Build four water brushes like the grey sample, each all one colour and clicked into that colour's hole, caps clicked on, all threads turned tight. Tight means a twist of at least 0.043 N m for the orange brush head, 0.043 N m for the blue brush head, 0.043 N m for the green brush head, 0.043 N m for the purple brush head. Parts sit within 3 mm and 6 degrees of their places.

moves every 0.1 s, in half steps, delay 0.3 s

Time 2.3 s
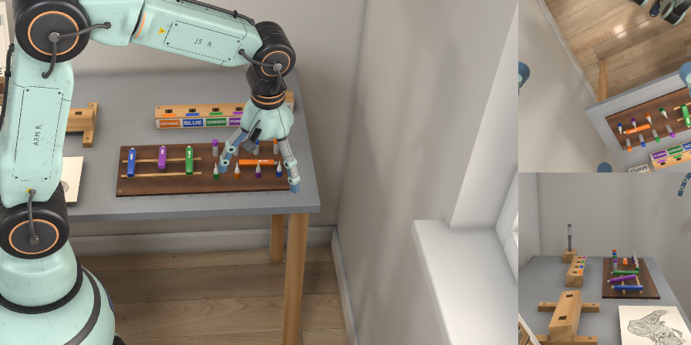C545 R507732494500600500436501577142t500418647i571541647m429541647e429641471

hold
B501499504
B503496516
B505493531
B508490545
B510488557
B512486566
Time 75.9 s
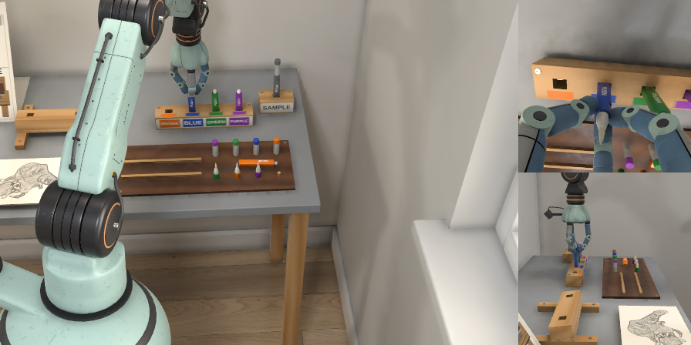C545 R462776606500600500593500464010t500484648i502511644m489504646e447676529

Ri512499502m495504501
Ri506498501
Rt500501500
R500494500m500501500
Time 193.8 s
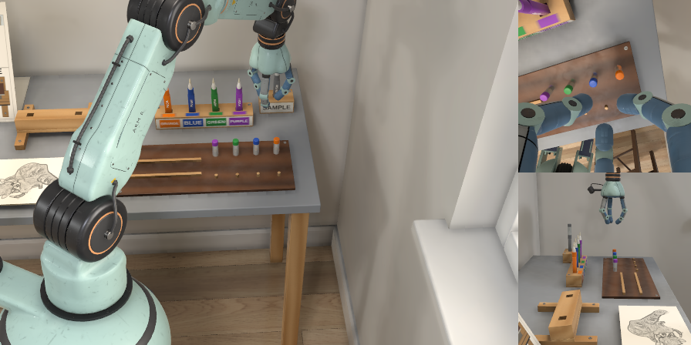C545 R511761577499600500571501430028t500478646i519511646m481511646e464665511

R498568500500506498500
R498542500
R498518500500502500500
hold
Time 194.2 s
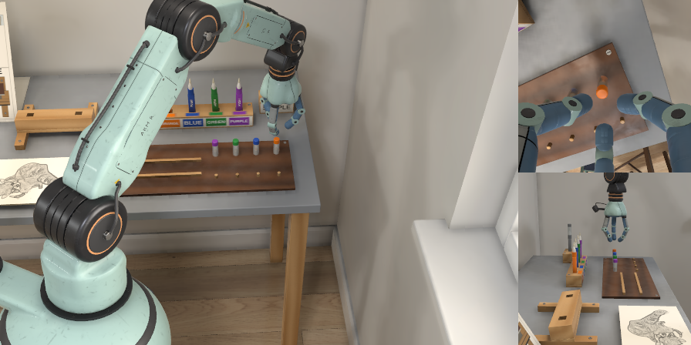C545 R516780575500600500564500423028t500478646i519511646m481511646e471673515

hold
R498514502
R496530502
R498536502
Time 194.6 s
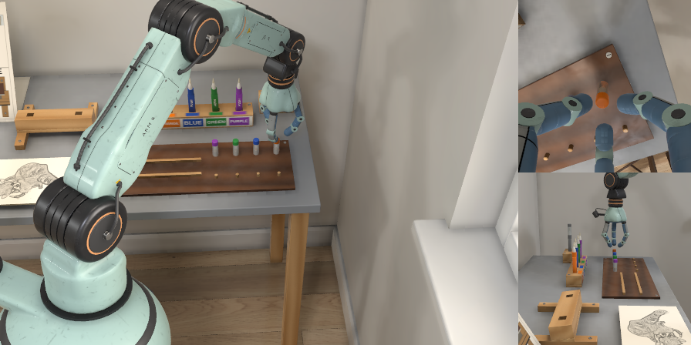C545 R516784575500600500563500422028t500478646i519511646m481511646e472675517

R500528500
R500516500
R500506500
hold
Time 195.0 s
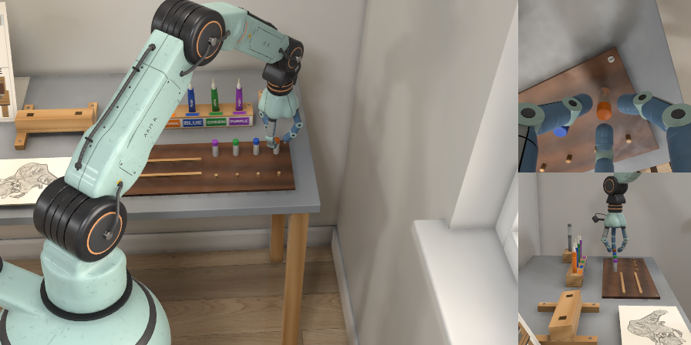C545 R515789576500600500563500422028t500478646i519511646m481511646e473678518

hold
Rt500504500i497498500m504498500
hold
Rt500504500m504498500
Rt500504500i497498500m504498500
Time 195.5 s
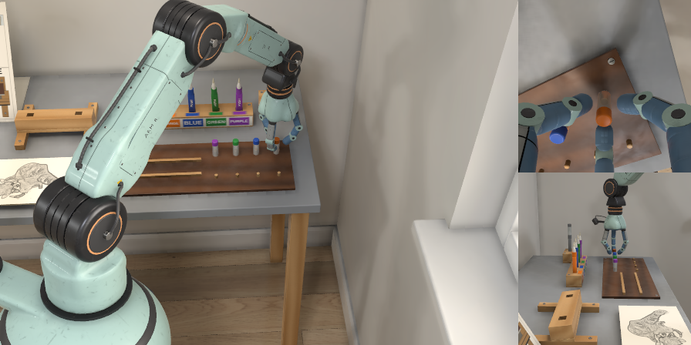C545 R515791576500600500563500422027t500478646i519511646m481511646e473679519

Rt500504500i497498500m504498500
Rt500504500i497498500m504498500
Rt500504500i497498500m504498500
Rt500500501i497498500m500499500
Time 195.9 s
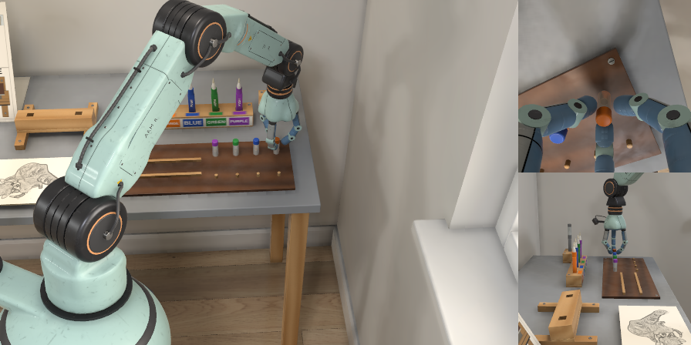C545 R515791576500600500563500422018t500484646i515509646m486508647e473679519

Rt500499500i496498500
Rt500505498i495497498m507496497
Rt500513493i487493492m517491490
Rt500517491i484490489m521489487
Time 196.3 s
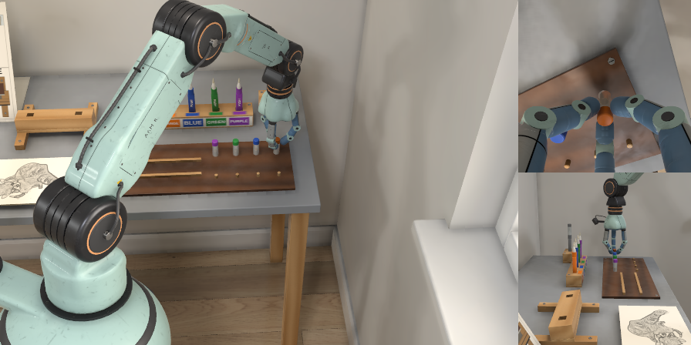C545 R515791576500600500563500422013t500486647i512507647m487507647e473679519

Ri484490489
hold
Rt500514493
Rm518488488
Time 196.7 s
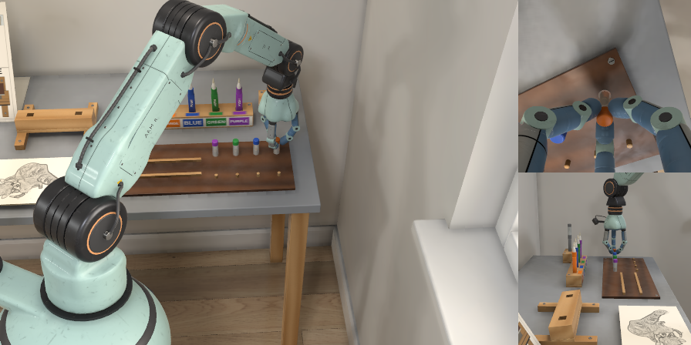C545 R515791576500600500563500422009t500488646i511506646m489507646e473679519

hold
R498496500
R496478502
R488456505
R467442516500494500500
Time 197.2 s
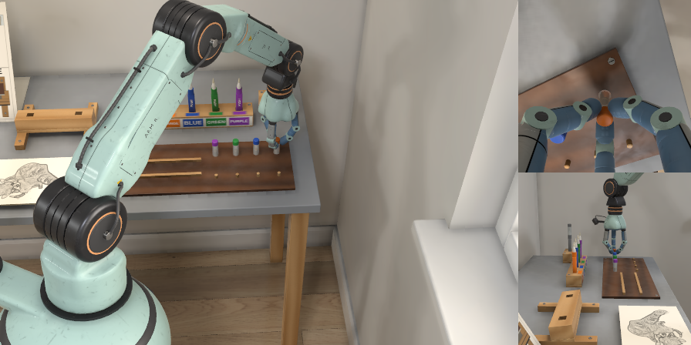C545 R515791576500600500563500422009t500488646i511506646m489506646e473679519

R442436526500488500500
R418442535500484500500
R401452539500478500500
R395458545500472500500
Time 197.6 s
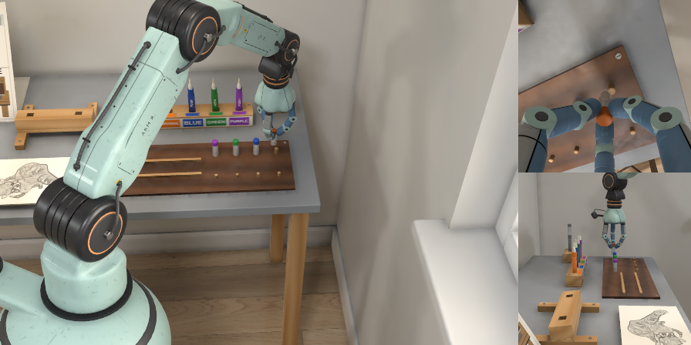C545 R512782577500600500564500423009t500488646i511506646m489506646e470674517

R395458547500470502500t500516491i481489487m520487486
R395456545500470502500t500514492i484491489m518489488
R395458545500470502500t500516491i482489487m520487486
R393458545500470502500t500515492i483490489m519488488
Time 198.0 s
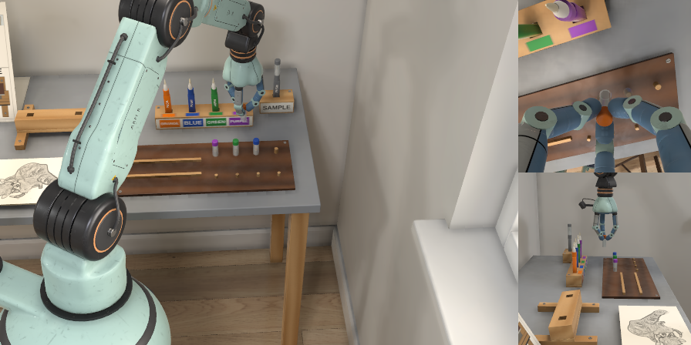C545 R492771586501600500576500435009t500488646i511506646m489506646e458667517

R397460543500472500500t500516491i482489487m520487486
R405462540500478500500t500515492i483490489m519488487
R415468536500482502500t500514492i484491489m518488488
R434480530500488502500t500515492i483490489m519488487
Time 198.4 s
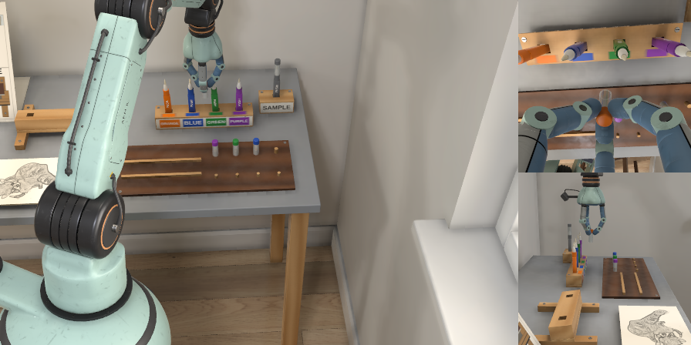C545 R468762595500600500589500454009t500488646i511506646m489506646e448665519

R453490521500492502500t500514492i484491489m518488488
R475498510
R494500504
hold
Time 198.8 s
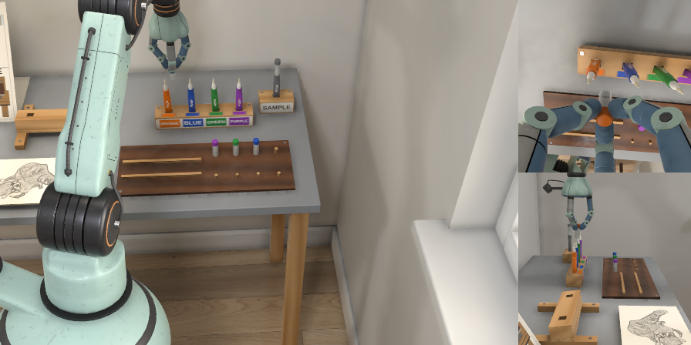C545 R450755603500600500594500466009t500488646i511506646m489506646e440665521

Ri485490490
R500504500
R500518500
R498536500
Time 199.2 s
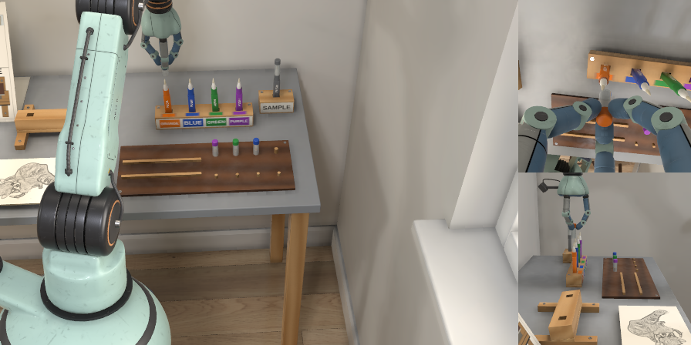C545 R446754604500600500595500468009t500488646i511506645m489506646e439666522

R498542500
R500536500
R502528498
R502522498
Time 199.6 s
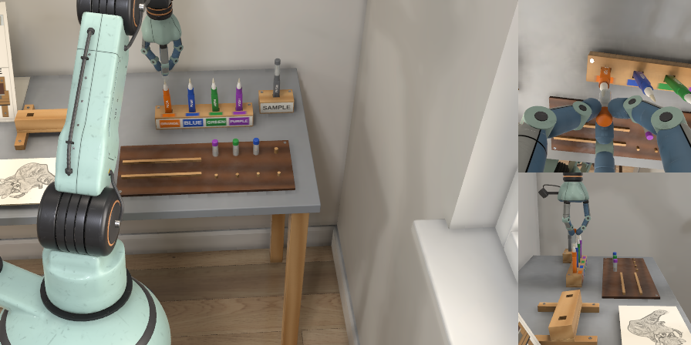C545 R446760604499600500595500468009t500488646i511506645m489506646e439667523

R502518500
R502518500
R500520500t499516491i482489488m520487486
R500522500t499518490i480488486m522486484
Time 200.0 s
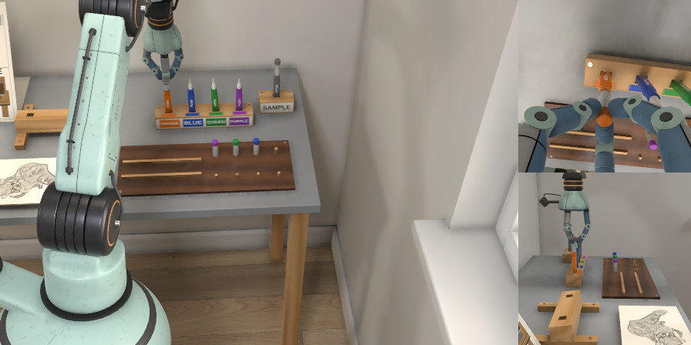C545 R446765604499600500595500468009t500488646i511506645m489506646e440669525

Rt499520489i478487484m524485482
Ri477487484m525485482
hold
hold
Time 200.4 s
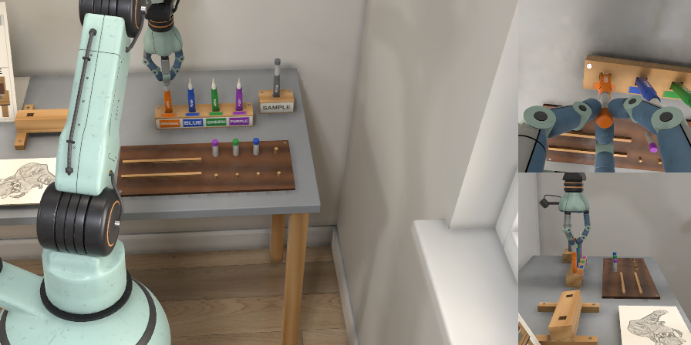C545 R447766604500600501595501468009t500488645i511506645m489506646e440669525

R500512500
R498506500
R498500500
R500498500
R500498502
Rt500518490i479488485m522487484
Rt500514492i484490489m518489488
